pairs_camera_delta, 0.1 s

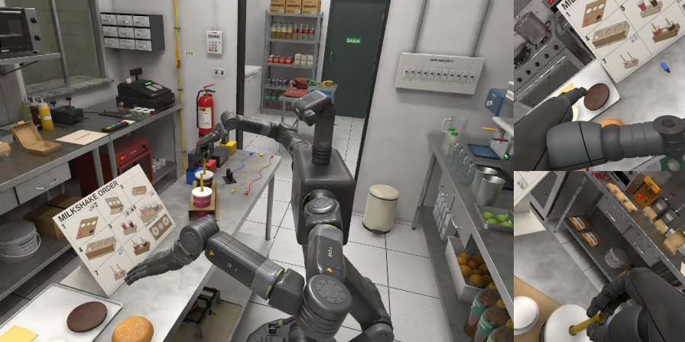R -244 -52 1595, -9 90 42, -99 -5 -10, 3, tips 15 38 124, 24 56 126, 6 55 126, -10 43 56, -22 42 51. L -232 301 891, -4 91 42, 96 15 -23, 96, tips 115 8 57, 26 -141 100, 5 -153 102, -17 -145 98, -38 -123 84. Base. Camera 1709, 4 -91 -42

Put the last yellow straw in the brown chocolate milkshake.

R: position x=+0 y=-8 z=-4 rotation rx=+0.0 ry=+0.0 rz=-0.1 grip=+4 thumb thumb_x=+0 thumb_y=-1 thumb_z=+0 index index_x=+0 index_y=+1 index_z=+0 middle middle_x=+0 middle_y=+3 middle_z=+0 ring ring_x=+0 ring_y=+0 ring_z=+0 little little_x=+1 little_y=-1 little_z=+0 | L: position x=+0 y=+0 z=+0 thumb thumb_x=+0 thumb_y=+1 thumb_z=+0 index index_x=+0 index_y=-1 index_z=-1 middle middle_x=+0 middle_y=+0 middle_z=+0 ring ring_x=+0 ring_y=+0 ring_z=+0 little little_x=+0 little_y=-1 little_z=+0 | base forward=+0 left=+0 turn_left=+0.0
